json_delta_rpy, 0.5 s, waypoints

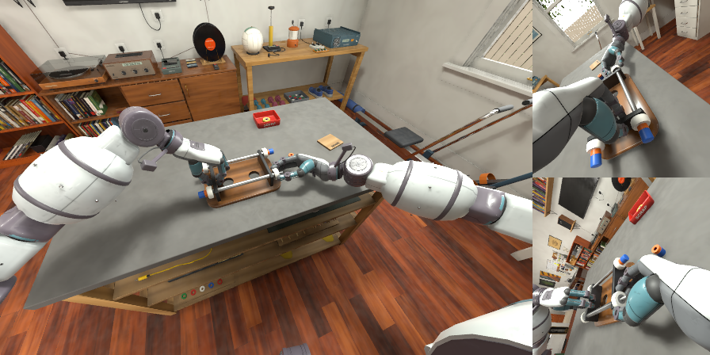R 614 -150 57, -15 98 -12, 94 11 -33, 32, tips 21 33 153, 34 86 154, 8 85 154. L 628 72 61, 0 0 -100, -14 99 0, 7, tips 21 -43 153, 30 -70 154, 5 -72 154. Camera 220 -17 520, 63 -14 -76, -22 -98 0

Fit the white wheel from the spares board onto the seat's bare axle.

{"right": {"position": {"x": -0.8, "y": 1.1, "z": -1.0}, "grip": 0.29, "thumb": {"thumb_x": -0.5, "thumb_y": -0.7, "thumb_z": 0.0}, "index": {"index_x": 0.0, "index_y": 1.1, "index_z": 0.1}, "middle": {"middle_x": 0.0, "middle_y": 1.1, "middle_z": 0.1}}, "left": {"position": {"x": 0.0, "y": -0.3, "z": 0.1}, "grip": 0.00, "thumb": {"thumb_x": 2.1, "thumb_y": -15.0, "thumb_z": -4.9}, "index": {"index_x": -0.5, "index_y": 11.6, "index_z": -4.5}, "middle": {"middle_x": 0.2, "middle_y": 3.0, "middle_z": -1.3}}}
